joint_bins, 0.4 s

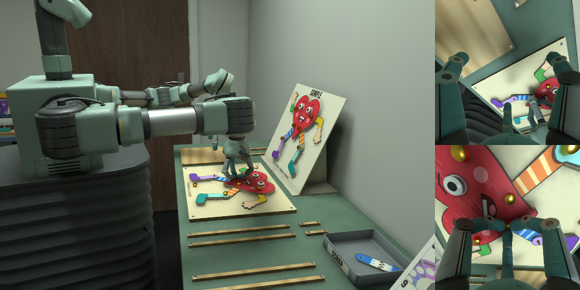R joints 91 6 -102 76 -114 93 79, 531 26 16, 0 1 -100, -80 60 0, 10, tips 0 -13 131, 11 6 131, -11 6 131. L joints 77 33 -63 88 132 -140 -88, 554 211 96, 0 0 -100, 98 -21 0, 142, tips 0 79 146, 68 -39 147, -68 -39 147. Torso joints 294. Base. Camera 118 -885 477, 33 89 -32, 94 -35 0

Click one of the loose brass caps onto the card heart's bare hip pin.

123 128 126 125 126 124 127 0 128 128 128 128 128 128 128 128 128 128 127 129 125 127 128 126 255 128 128 128 128 128 128 128 128 128 128 128 128 128
